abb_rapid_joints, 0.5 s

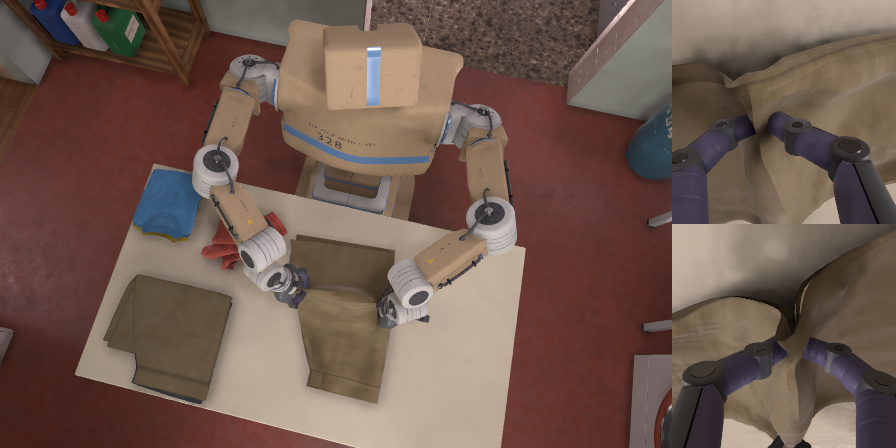R joints 111 2 -105 59 -70 31 -27, 489 -40 74, 0 31 -95, -100 0 0, 4, tips 0 -4 143, 0 17 144. L joints 118 13 -116 71 -70 33 -31, 489 166 75, 1 -14 -99, 100 0 1, 2, tips 0 -4 143, 0 -23 145. Torso joints 390. Base. Camera 619 74 1263, -27 -6 -96, -24 97 0
T_ROB_R: MoveAbsJ [110.5,1.6,-104.6,58.6,-69.9,30.9,-26.8], vmax, fine, tool0;
T_ROB_R: g_MoveTo 4.4;
T_ROB_R: Set_thumb [0.0,-3.5,143.0];
T_ROB_R: Set_index [0.0,17.4,143.9];
T_ROB_L: MoveAbsJ [117.8,13.1,-116.3,70.6,-70.5,33.0,-31.1], vmax, fine, tool0;
T_ROB_L: g_MoveTo 2.2;
T_ROB_L: Set_thumb [0.0,-4.3,143.0];
T_ROB_L: Set_index [0.0,-23.1,144.9];
Set_torso [389.9];
Set_base [0.0,0.0,0.0];

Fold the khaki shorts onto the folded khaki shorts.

T_ROB_R: MoveAbsJ [110.2,1.6,-104.7,58.3,-70.0,31.0,-27.1], vmax, fine, tool0;
T_ROB_R: g_MoveTo 0.0;
T_ROB_R: Set_thumb [0.0,19.2,128.6];
T_ROB_R: Set_index [0.0,-18.0,123.9];
T_ROB_L: MoveAbsJ [117.1,13.1,-115.5,70.2,-71.3,32.6,-31.7], vmax, fine, tool0;
T_ROB_L: g_MoveTo 0.3;
T_ROB_L: Set_thumb [0.0,-26.6,126.8];
T_ROB_L: Set_index [0.0,15.9,124.8];
Set_torso [400.2];
Set_base [0.1,0.1,0.0];
